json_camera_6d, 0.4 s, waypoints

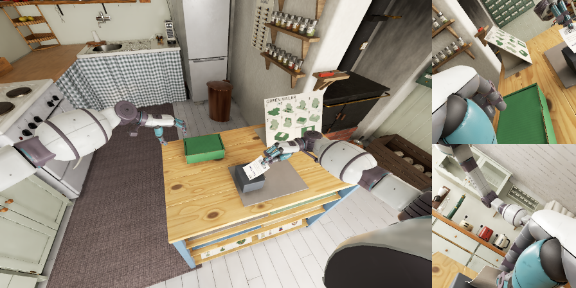R 236 87 763, -72 61 33, -65 -42 -64, 0, tips 21 54 151, 25 68 154, 9 54 84. L -211 -35 811, 22 60 77, -85 50 -14, 87, tips 22 -4 153, 30 -112 155, 6 -112 155. Base. Head -13 45. Camera 750, 0 -70 -71
{"right": {"position": [0.236, 0.087, 0.763], "rotation": [0.252, 0.672, -0.697, -0.650, -0.416, -0.636], "gripper": 0.000, "thumb": [0.021, 0.054, 0.151], "index": [0.025, 0.068, 0.154], "middle": [0.009, 0.054, 0.084]}, "left": {"position": [-0.211, -0.035, 0.811], "rotation": [0.471, 0.623, -0.624, -0.853, 0.502, -0.142], "gripper": 0.087, "thumb": [0.022, -0.004, 0.153], "index": [0.030, -0.112, 0.155], "middle": [0.006, -0.112, 0.155]}, "base": [0.000, 0.000, 0.000], "head": [-0.225, 0.790]}

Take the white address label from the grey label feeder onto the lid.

{"right": {"position": [0.230, 0.048, 0.721], "rotation": [0.252, 0.672, -0.697, -0.647, -0.419, -0.638], "gripper": 0.000, "thumb": [0.026, 0.079, 0.140], "index": [0.031, 0.039, 0.140], "middle": [0.009, 0.054, 0.080]}, "left": {"position": [-0.212, -0.034, 0.812], "rotation": [0.471, 0.623, -0.624, -0.853, 0.502, -0.143], "gripper": 0.087, "thumb": [0.021, -0.005, 0.153], "index": [0.030, -0.112, 0.155], "middle": [0.005, -0.111, 0.155]}, "base": [0.000, 0.000, 0.000], "head": [-0.229, 0.790]}
